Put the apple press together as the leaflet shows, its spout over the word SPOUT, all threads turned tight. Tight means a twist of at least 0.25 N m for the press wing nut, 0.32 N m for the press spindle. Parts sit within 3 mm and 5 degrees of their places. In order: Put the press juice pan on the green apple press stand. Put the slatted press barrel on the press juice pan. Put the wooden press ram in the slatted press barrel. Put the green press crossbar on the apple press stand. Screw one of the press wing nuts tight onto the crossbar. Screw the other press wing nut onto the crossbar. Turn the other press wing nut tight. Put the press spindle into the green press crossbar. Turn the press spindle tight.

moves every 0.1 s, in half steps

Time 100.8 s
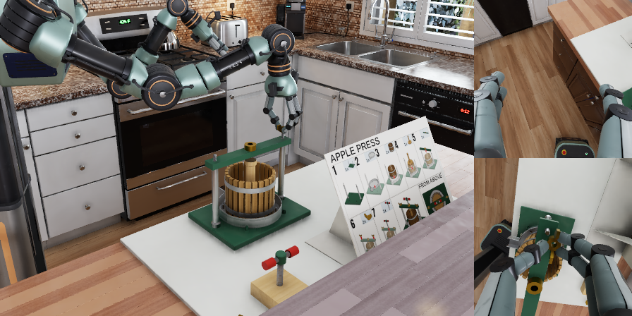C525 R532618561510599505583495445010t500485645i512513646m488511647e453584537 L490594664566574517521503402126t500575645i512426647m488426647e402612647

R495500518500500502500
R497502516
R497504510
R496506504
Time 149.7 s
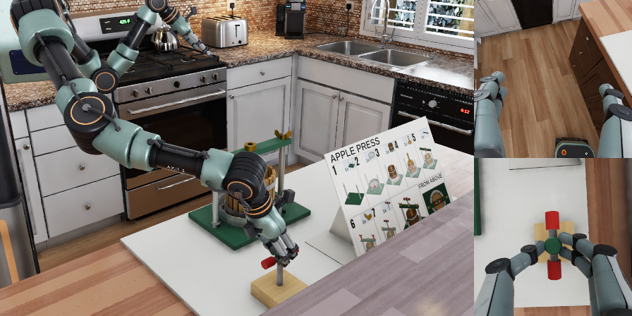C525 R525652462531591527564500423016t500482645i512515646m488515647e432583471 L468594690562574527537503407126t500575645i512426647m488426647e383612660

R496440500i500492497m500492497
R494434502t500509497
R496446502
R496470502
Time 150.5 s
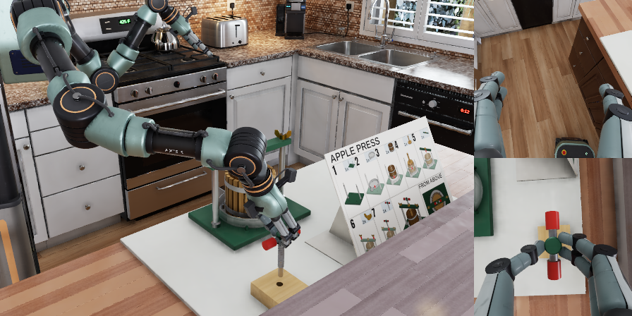C525 R525642462531591527564501423016t500482645i512515646m488515646e429577465 L468594690562574527537503407126t500575645i512426647m488426647e383612660

hold
R494494502
hold
R494496502
hold
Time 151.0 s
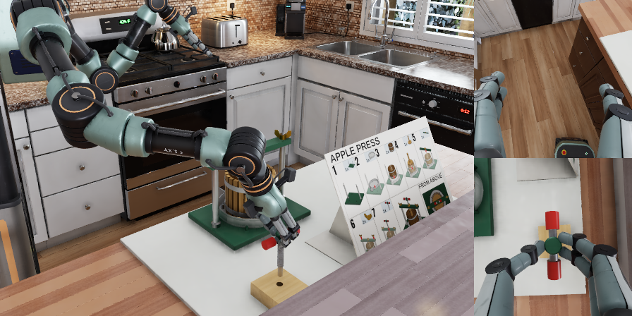C525 R525642462531591527564500423016t500482645i512515646m488515646e429577465 L468594690562574527537503407126t500575645i512426647m488426647e383612660

hold
R497472540500494502500
R498450580498490502500
R497438598498490502500
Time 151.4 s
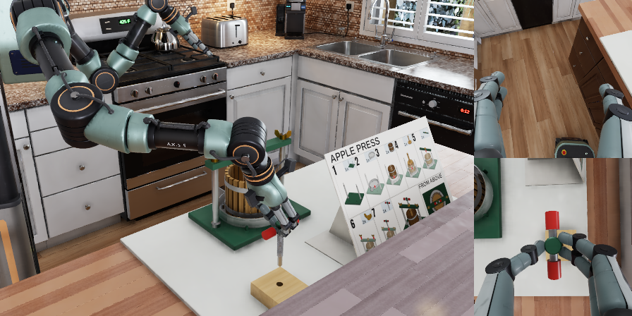C525 R525637470530592527566501425016t500482645i512515646m488515646e428576464 L468594690562574527537503407126t500575645i512426647m488426647e383612660

R495438601500490502500
R495440599500488502500
R493442597500488500500
R491440597502490500500
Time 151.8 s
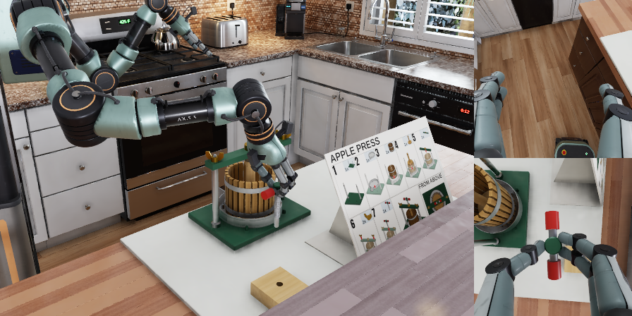C525 R524625491526592529572501431016t500482645i512515646m488514646e429577465 L468594690562574527537503407126t500575645i512426647m488426647e383612660

R487442593502490500500
R483440597500490500500
R481440598500492500500
R481442596500492500500
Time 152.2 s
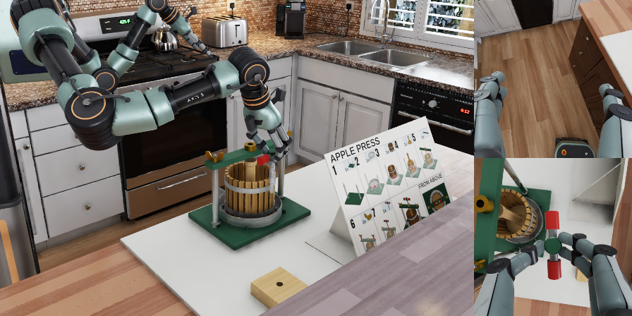C525 R522614511524592530576501436016t500482645i512515646m488514646e434581471 L468594690562574527537503407126t500575645i512426647m488426647e383612660

R479442596502490500500
R477442592502490500500
R475442592500492500500
R476448584500494500500
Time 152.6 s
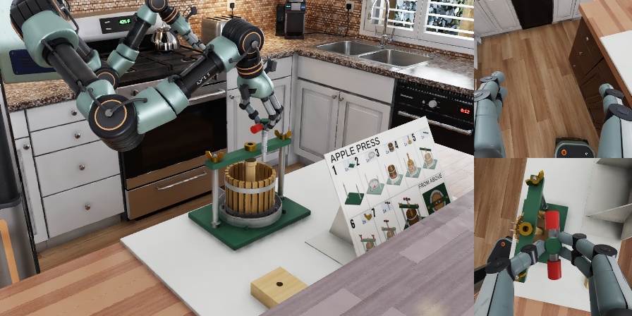C525 R517602531522592532581501441016t500482645i512515646m488514646e441588484 L468594690562574527537503407126t500575645i512426647m488426647e383612659

R479458570500494500500
R485472545
R491484521
R494492504
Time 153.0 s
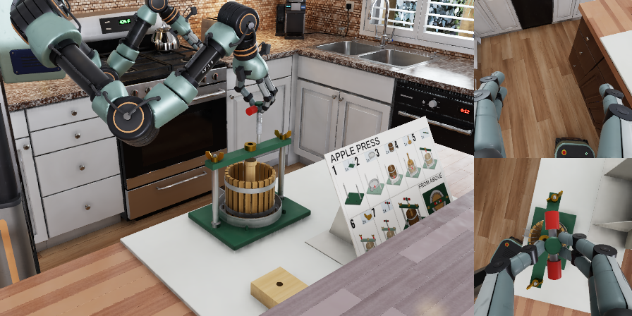C525 R515596541522592533582501443016t500482645i512515646m488514646e446591494 L468594691562574527537503407126t500575645i512426647m488426647e383612659

R494496500502498500500
hold
hold
hold
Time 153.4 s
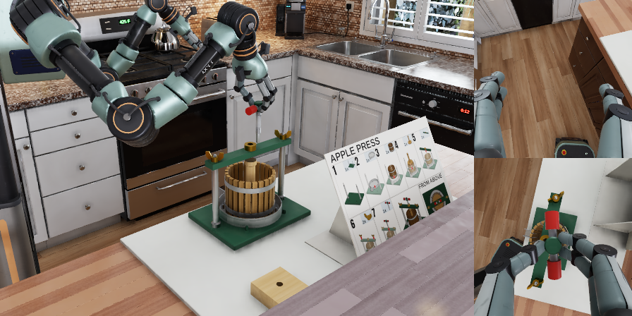C525 R514596541521592534582502443016t500482645i512515646m488514646e446591494 L468594690562574527537503407126t500575645i512426647m488426647e383612659

hold
R498496500
hold
hold
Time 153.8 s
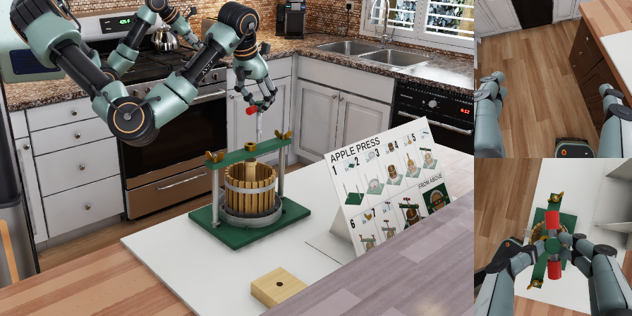C525 R515596541521592534582502444016t500482645i512515646m488514646e446591494 L468594690562574527537503407126t500575645i512426647m488426647e383612660

hold
R486500507
R477502514498502498500
R471502518
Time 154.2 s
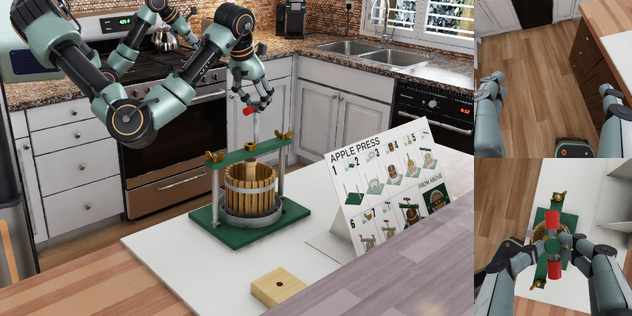C525 R512597543522592533582501443016t500482645i512515646m488514646e445592494 L468594690562574527537503407126t500575645i512426647m488426647e383612660

R473500516498502500500
R481502509
R492506505
R496510500
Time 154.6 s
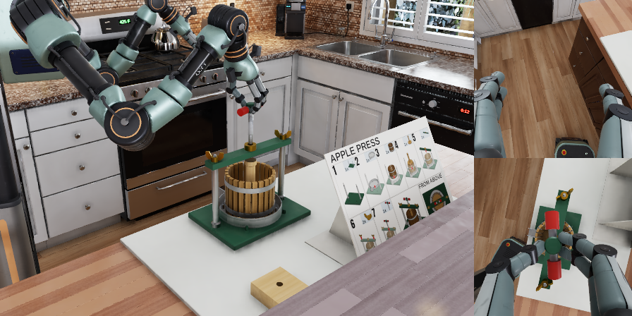C525 R510599545522592532582500442016t500482645i512515646m488514646e443594495 L468594690562574527537503407126t500575645i512426647m488426647e383612660

R498510500
R496514500
R496518500
R496516500
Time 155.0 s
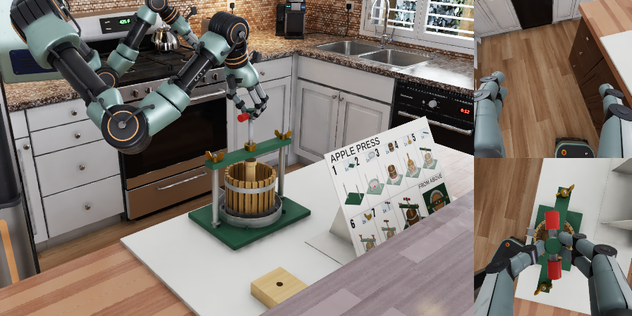C525 R510603545522592532582501442016t500482645i512515646m488514646e442596494 L468594690562574527537503407126t500575645i512426647m488426647e383612660

R496514500
R496516500
R496514500
R496506500
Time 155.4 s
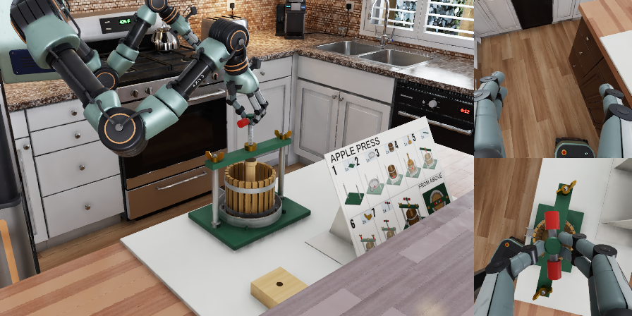C525 R510606545522592532582501442016t500482645i512515646m488514646e440597494 L468594690562574527537503407126t500575645i512426647m488426647e383612660

hold
hold
R498500500t500508497i500495498m500495498
R500500498t500503499i500498499m500498499
Rt500499500i500501500m500501500
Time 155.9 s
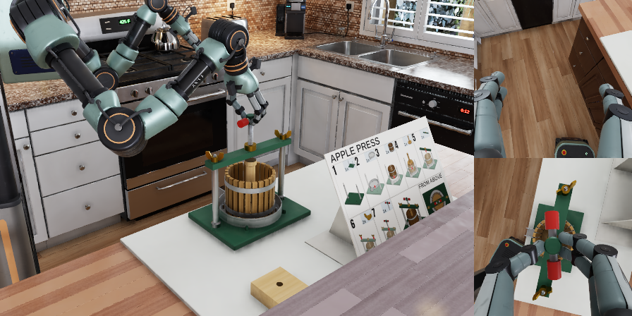C525 R510606545522592532582501442017t500481645i512515646m488515646e440597494 L468594690562574527537503407126t500575645i512426647m488426647e383612659

R502502498t500498500i500502500m500502500
R504502498t500497500i500503500m500504500
R504500498t500496500i500505500m500505500
R504498500t500488500i500513500m500514500
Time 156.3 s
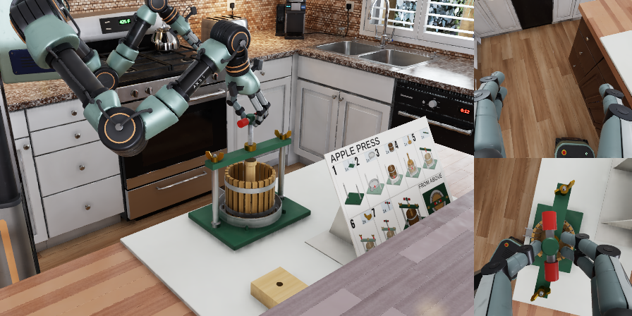C525 R511607545522592532582501442027t500475645i512520646m488519646e440597494 L468594690562574527537503407126t500575645i512426647m488426647e383612660

R504498502t500478499i500520500m500521500
R504498502t500473499i500526500m500526500
R504498502t500480500i500522500m500522500
R506498504t500491500m500514500
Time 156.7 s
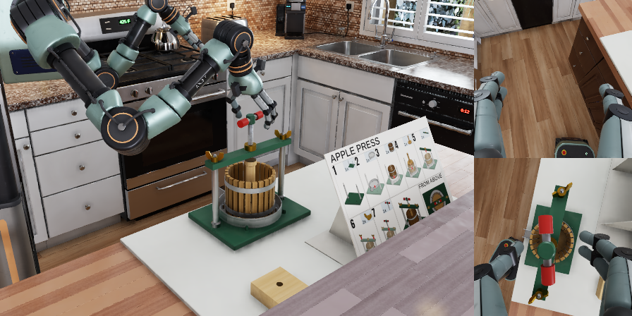C525 R512607545522592532582501442081t500448645i512547647m488547647e441597495 L468594690562574527537503407126t500575645i512426647m488426647e383612660

R508498505i500507500
R510500505
R514500505
R516498505
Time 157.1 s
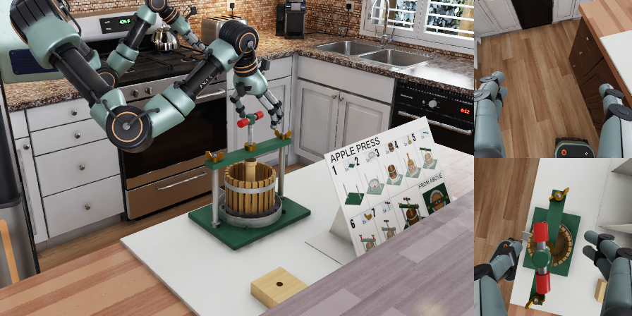C525 R516607546522592532582501442086t500448645i512551647m488550647e443598499 L468594690562574527537503407126t500575645i512426647m488426647e383612659

R522498502
R540498497
R555498486
R552498466
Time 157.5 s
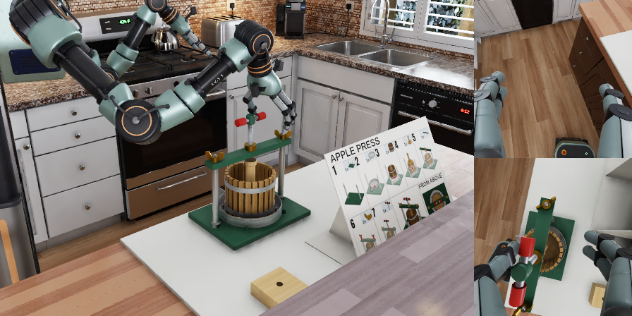C525 R525607545521592532582501443089t500445645i512551647m488550647e447595504 L468594690562574527537503407126t500575645i512426647m488426647e383612659

R538498445t500503501
R509500433t500504501
R481500431t500505501
R454500441t500505501
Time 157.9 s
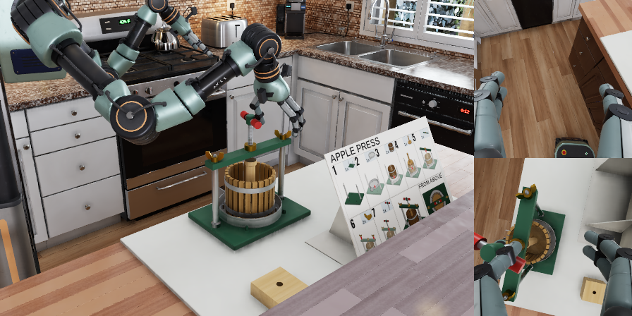C525 R527607532522592532581501442085t500448646i512551647m488550647e447591495 L468594691562574527537503407126t500575645i512426647m488426647e383612660

R435500465
R428500499
R432500529
R452500554t500497499
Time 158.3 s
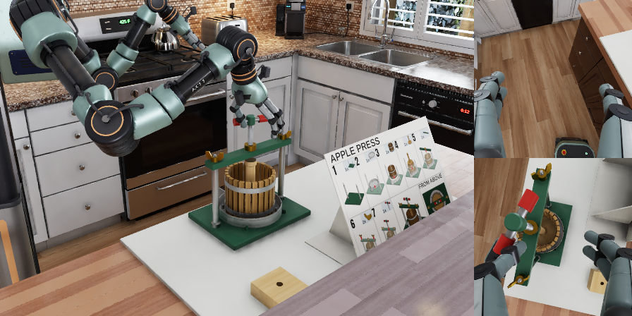C525 R515608531523592532581500442080t500453646i512551647m488550647e438590482 L468593690562574527537503407126t500575645i512426647m488426647e383612660

R477500568t500495499
R511498569t500493499
R535498562t500493499
R555498538
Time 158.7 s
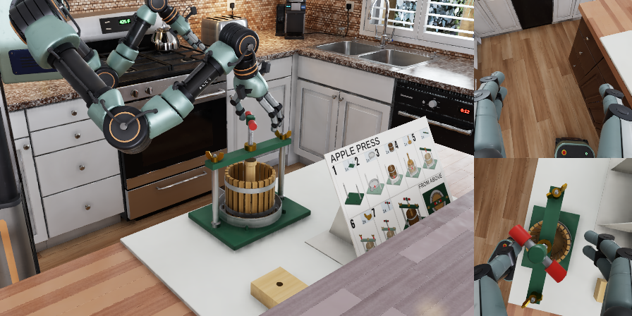C525 R517608545522592532582501443088t500446645i512551647m488550647e442597497 L468594690562574527537503407126t500575645i512426647m488426647e383612660

R565498509t500498500
R559498478
R545498453t500503501
R519498434
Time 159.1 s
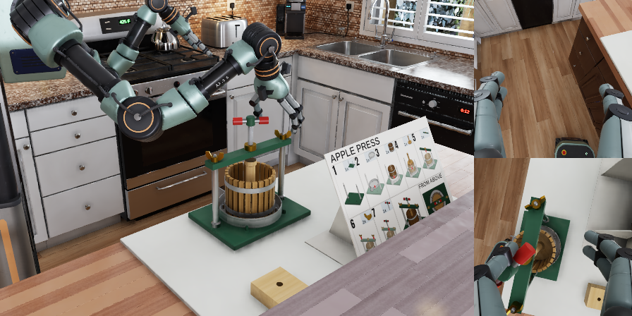C525 R528608540521592532582501443092t500442645i512551647m488550647e448593503 L468594691562574527537503407126t500575645i512426647m488426647e383612660

R493500428t500506501
R463500436t500507501
R441500454
R429500485t500503500
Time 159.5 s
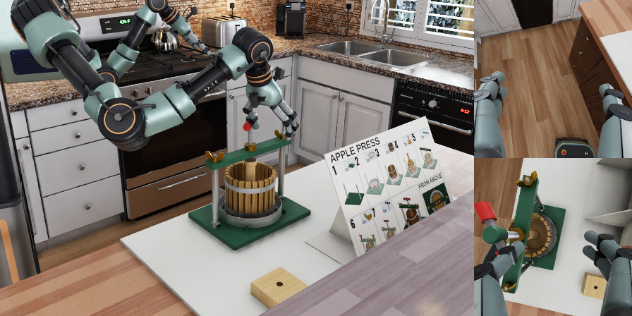C525 R521609529522592532581500442083t500451646i512551647m488550647e442590488 L468594690562574527537503407126t500575645i512426647m488426647e383612660

R427500517
R443500546t500498500
R467500565t500495500
R499500570t500494500
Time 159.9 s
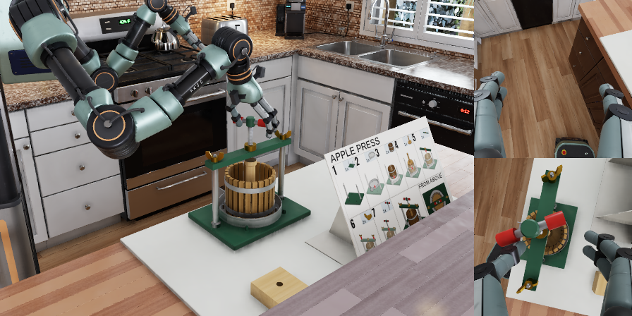C525 R512609538522592532582500442081t500453646i512551647m488550647e437594485 L468594690562574527537503407126t500575645i512426647m488426647e383612660

R525498566t500493499
R548498547t500494499
R562498522t500496499
R563498489t500499500
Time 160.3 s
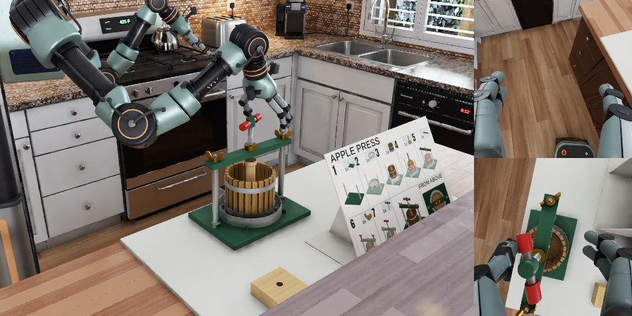C525 R522609546521592532582501443091t500443645i512551647m488550647e445597503 L468594691562574527537503407126t500575645i512426647m488426647e383612659

R551498462t500502500
R530498440t500504501
R505498431t500506501
R475500434t500507501
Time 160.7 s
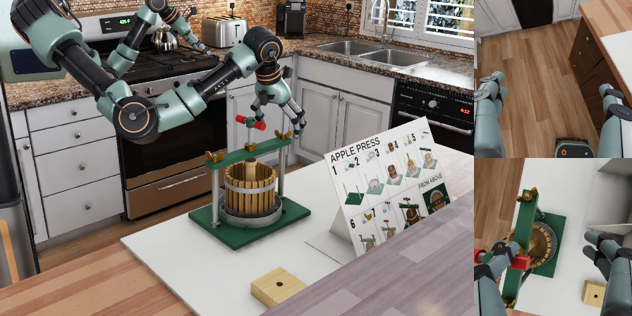C525 R528609535522592532582501442089t500445645i512551647m488550647e447592498 L468594691562574527537503407126t500575645i512426647m488426647e383612660

R450500447t500506501
R432502473t500504500
R426500503t500501500
R436500535
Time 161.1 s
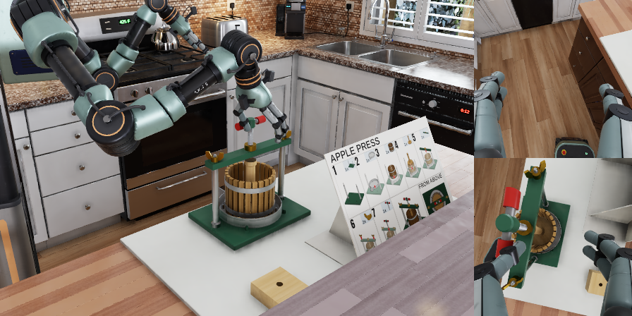C525 R515610530523592532581500442080t500453646i512551647m488550647e438590482 L468594690562574527537503407126t500575645i512426647m488426647e383612660

R456498557t500496500
R487500571t500494500
R515498569t500493500
R542498555t500494500
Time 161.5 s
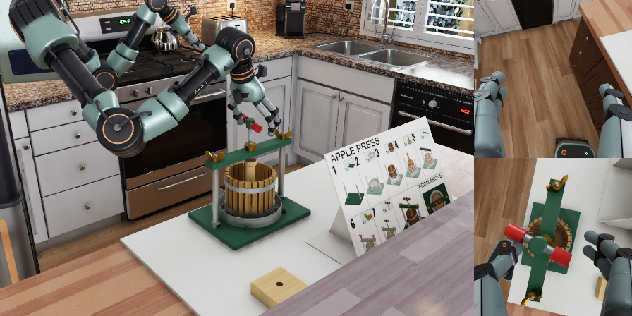C525 R514610543522592532582501443086t500448646i512551647m488550647e439597493 L468594690562574527537503407126t500575645i512426647m488426647e383612660

R558498532t500496500
R562498501
R556498472t500501500
R538498447t500503500
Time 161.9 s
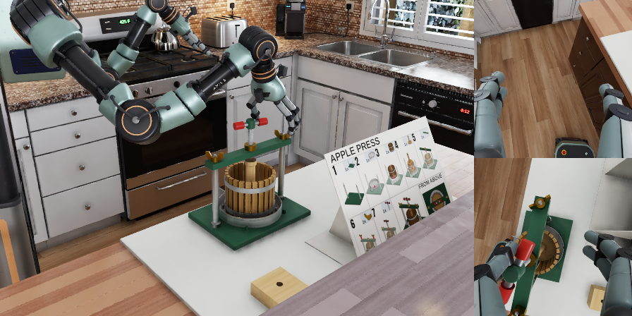C525 R527610543521592532582501443091t500442645i512551647m488550647e447595503 L468594691562574527537503407126t500575645i512426647m488426647e383612659

R517500433t500505500
R487500431t500506500
R459500439t500506500
R437500462t500505500
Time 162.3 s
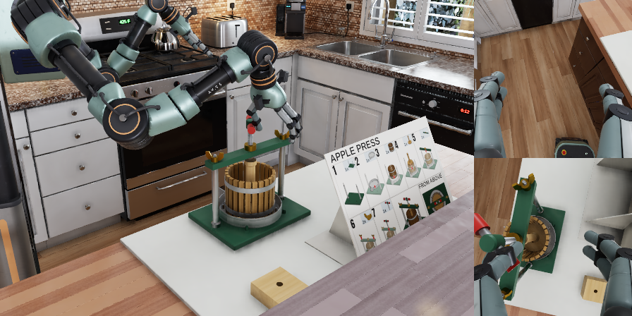C525 R524611530522592532581500442084t500450645i512551647m488550647e444592491 L468594690562574527537503407126t500575645i512426647m488426647e383612660

R427500491
R432500525t500499500
R447500550
R475500568t500495500
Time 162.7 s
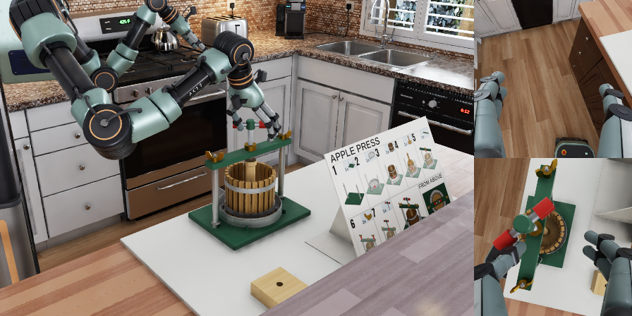C525 R513611533522592532581500442081t500453645i512551647m488550647e436593483 L468593690562574527537503407126t500575645i512426647m488426647e383612660

R503498572t500494500
R533498562t500493500
R549498545t500494500
R546498523
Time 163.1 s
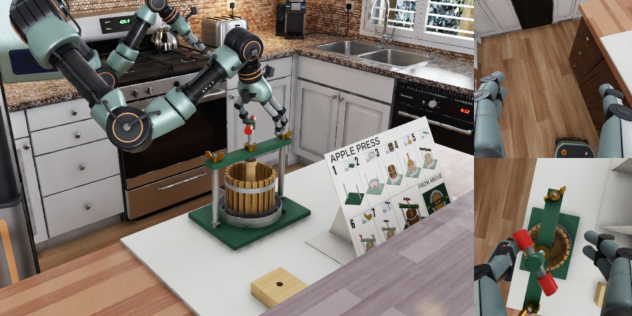C525 R519611546521592532582501443091t500443645i512551647m488550647e442599500 L468594691562574527537503407126t500575645i512426647m488426647e383612659

R531496506
R516496497t500504501
Rt500508501
Rt500511502
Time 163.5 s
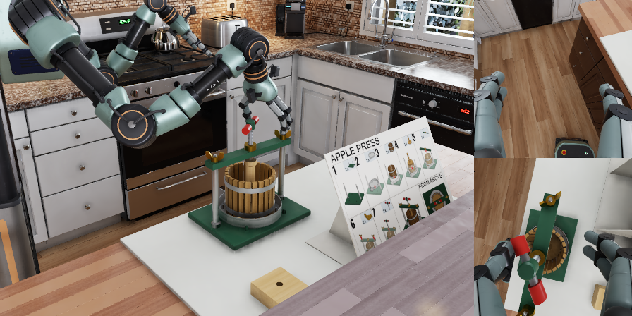C525 R521611546521592532582501443095t500438644i512551647m488550647e445598504 L467594690562574527537503407126t500575645i512426647m488426647e383612659

Rt500513501
Rt500515501
R512498497t500516501
R516498495t500516501
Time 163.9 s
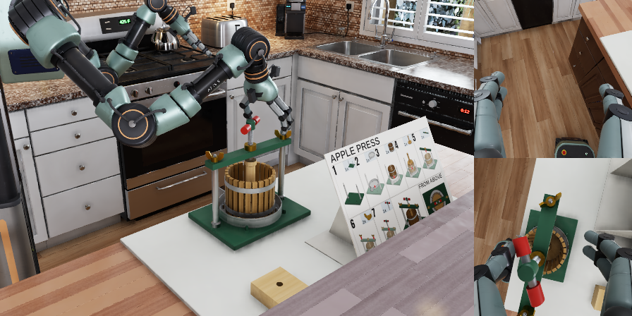C525 R522611547521592532582501443093t500441645i512551647m488550647e445598504 L467594691562574527537503407126t500575645i512426647m488426647e383612660

R514496495t500517501
Rt500519501
Rt500520501
Rt500521501
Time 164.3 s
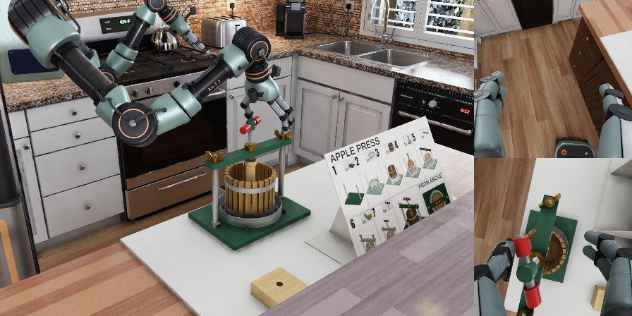C525 R522611547521592532583501444092t500442645i512551647m488550647e445598505 L467594691562574527537503407126t500575645i512426647m488426647e383612660

Rt500522500
Rt500522500
Rt500523500
Rt500523500
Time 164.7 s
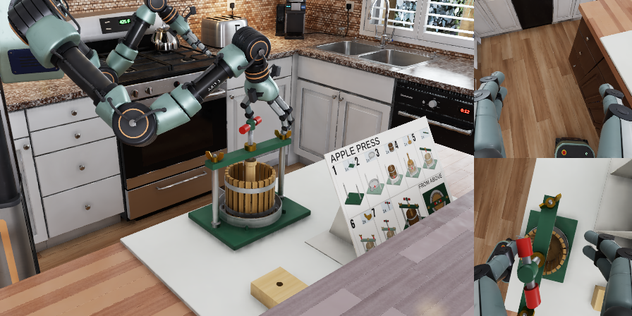C525 R522611547521592532583501444089t500445645i512551647m488550647e445598505 L467594691562574527537503407126t500575645i512426647m488426647e384612660

hold
Rt500523499
R498490494t500523499
R484478495t500523499
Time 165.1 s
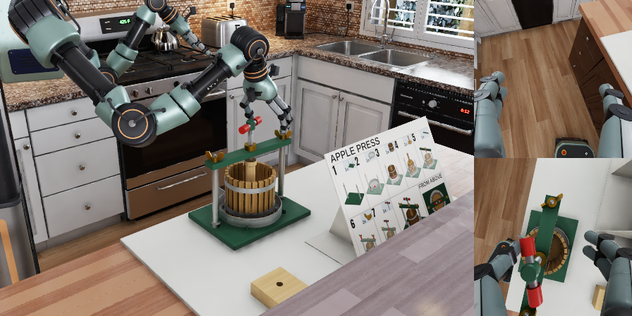C525 R521611548521592532582501443084t500450646i512551647m488550647e445598505 L468594691562574527537503407126t500575645i512426647m488426647e384612660

R483456493500502496500
R491436489499502490500
R502428474495504482500t500508499
R509424459490506475500t500487501
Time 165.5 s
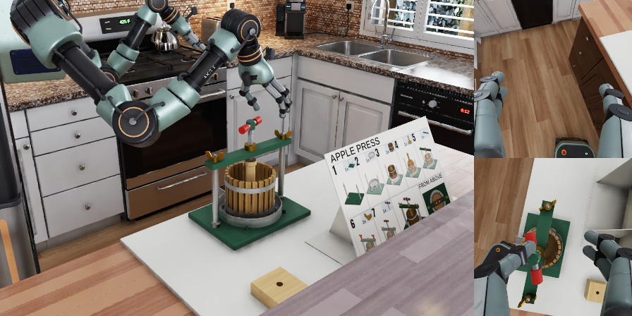C525 R521598543531591529580491441067t500467645i512551647m488550647e446595500 L468594690562574527537503407126t500575645i512426647m488426647e383612659

R514422445486508471500t500482501
R517428437484506471500t500484500
R523430430484506473500
R525434428484506475500
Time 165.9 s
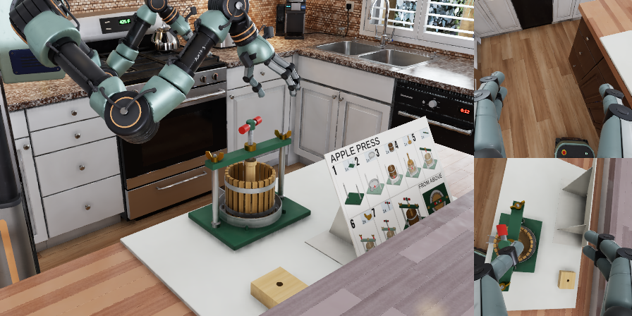C525 R526583530550585517573469440085t500449645i512551647m488550647e446587490 L468594690562574527537503407126t500575645i512426647m488426647e383612660

R523438430486506477500
R518446439488506479500
R509464461491504485500
hold
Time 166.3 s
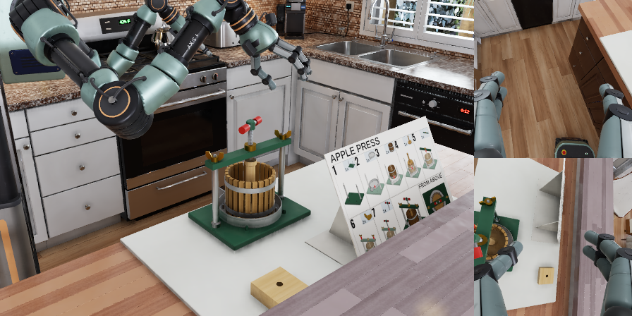C525 R530574519561579509567455440085t500448645i512551647m488550647e444580480 L468594690562574527537503407126t500575645i512426647m488426647e383612660

hold
hold
hold
R496498500
